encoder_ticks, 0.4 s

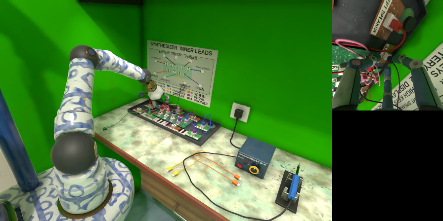R joints -63 53 -49 86 50 24 -11, 657 306 935, 59 9 -80, 79 13 60, 29, tips 0 -26 148, 18 11 147, -18 10 147. Torso joints 523. Base. Camera -34 -445 1427, 61 63 -47, 73 -68 3
1335,2646,1495,3028,2614,2326,1929,29,0,-26,148,18,11,147,-18,10,147,523,0,0,2048

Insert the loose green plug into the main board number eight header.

1319,2605,1433,2975,2550,2495,2001,25,0,-20,147,18,11,147,-17,10,147,523,0,0,2048
